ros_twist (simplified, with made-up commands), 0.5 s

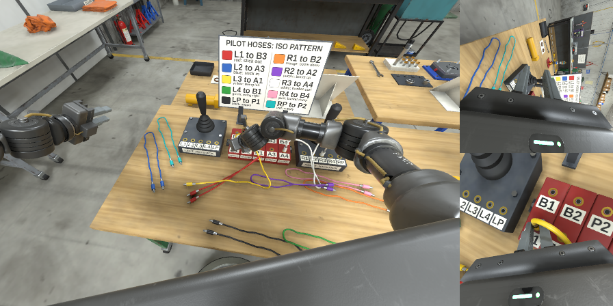R 631 -134 71, 59 17 -79, 29 -96 0, 13. L 635 301 305, 83 -35 -44, 20 -56 81, 27. Base. Head -10 53. Camera 123 -13 692, 59 -11 -80, -18 -98 0

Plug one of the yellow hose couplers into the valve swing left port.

right_twist: {linear: {x: 0.001, y: 0.000, z: 0.001}, angular: {x: -0.01, y: -0.01, z: 0.00}}
right_gripper: {position: 0.026}
left_twist: {linear: {x: 0.000, y: 0.000, z: 0.000}, angular: {x: 0.00, y: 0.00, z: 0.00}}
left_gripper: {position: 0.027}
cmd_vel: {linear: {x: 0.000, y: 0.000}, angular: {z: 0.000}}
head: {pan: 0.00, tilt: 0.00}
